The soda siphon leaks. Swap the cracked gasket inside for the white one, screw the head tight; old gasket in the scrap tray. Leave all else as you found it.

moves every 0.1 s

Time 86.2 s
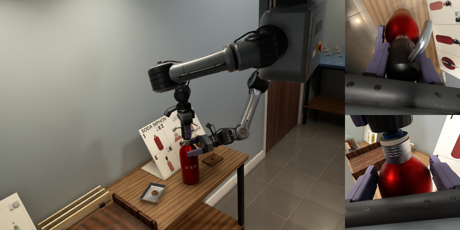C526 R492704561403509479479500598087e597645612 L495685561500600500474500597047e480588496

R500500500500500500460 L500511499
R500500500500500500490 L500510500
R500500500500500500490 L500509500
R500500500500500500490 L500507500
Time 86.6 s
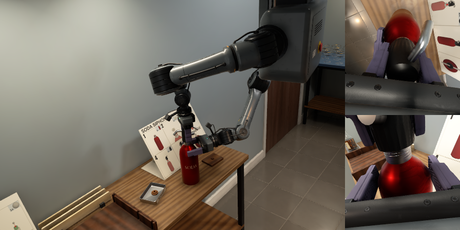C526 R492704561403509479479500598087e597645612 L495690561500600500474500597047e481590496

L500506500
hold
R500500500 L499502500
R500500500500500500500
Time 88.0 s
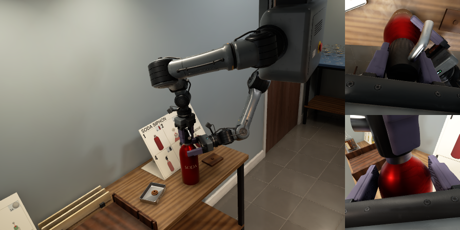C526 R492704561403509479479500598087e597645612 L495691561500600500584500555047e480585500

L500502500500553500500
L500502499500554500500
L500502499500554500500
L500502500500553500500e500487509
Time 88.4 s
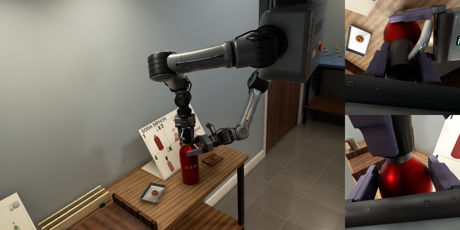C526 R492704561403509479479500598087e597645612 L495691561500600500597500476047e480580503

L500502500500553500500
L500502500500553500500e500497502
L500502499500553500500
L500502499500554500500
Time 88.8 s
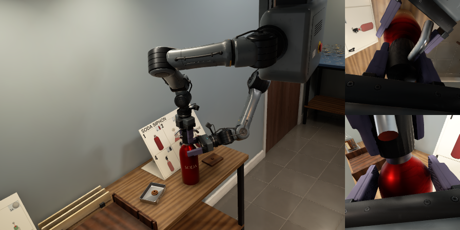C526 R492704561403509479479500598087e597646612 L495692561500600500550500413047e480576505

L500502500500552500500
L500502500500541500500
L500502500500529500500
L500502499500524500500
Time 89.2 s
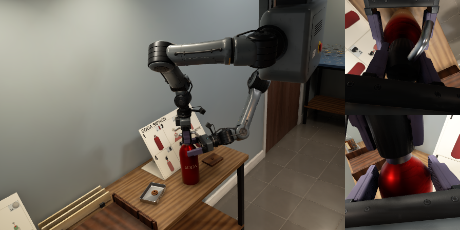C526 R492704561403509479479500598087e597646612 L495692561500600500495500400047e480572508

L501502500500523500500e505483519
L500502500500519500500e509471530
L500502500500510500500
hold
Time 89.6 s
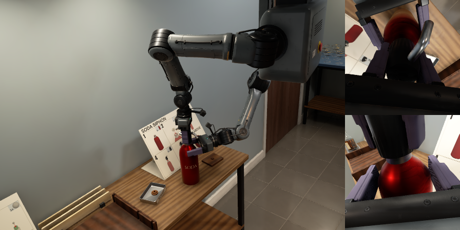C526 R492704561403509479479500598087e597645612 L495692561500600500474500403047e482564516

L500502499
hold
L500502500500500500516
hold
hold
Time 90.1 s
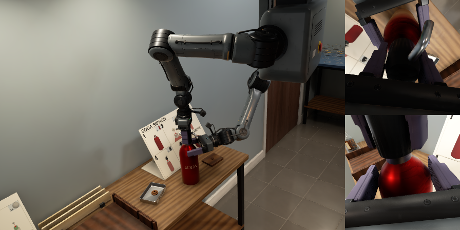C526 R492704561403509479479500598087e597645612 L495692561500600500474500404059e482564516

L500502499
hold
hold
L500496500500499500500
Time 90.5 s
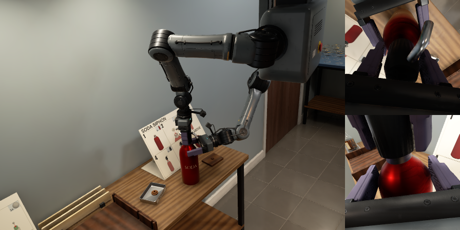C526 R492704561403509479479500598087e597645612 L495692561500600500474500403063e482564516

L500487500499497500500e498495492
L500475501500493500500e497491485
L500465500500488500500e496487479
L500463500500484500500e496489477
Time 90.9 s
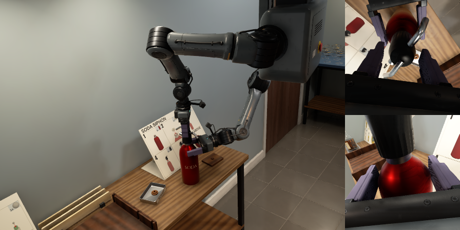C526 R492704561403509479479500598087e597645612 L495680561500600500488500401063e481560510

L500468500500481500500e498490482
L500479500499474500500
L500491500499461500500e497510490
L500498500500450500500e495521486
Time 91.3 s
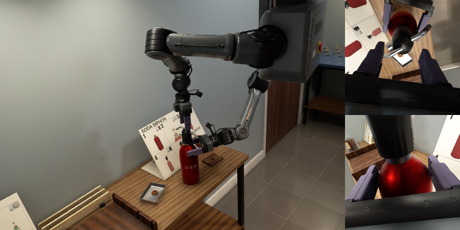C526 R492704561403509479479500598087e597646612 L495672561500600500537500407063e480559503

L500501500500447500500
L500501500500447500500
L500500500500447500500
L500500500500446500500
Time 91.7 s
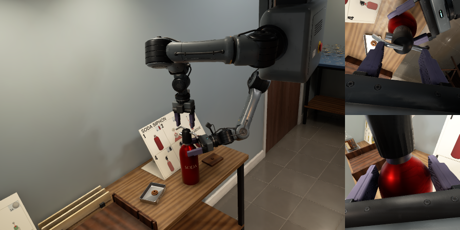C526 R492704561403509479479500598087e597645612 L495672561500600500594500465063e479566499

L500500501500446500500e499507496
L500500500500447500500
L500500500500447501500e500503499
L500501500500446500500
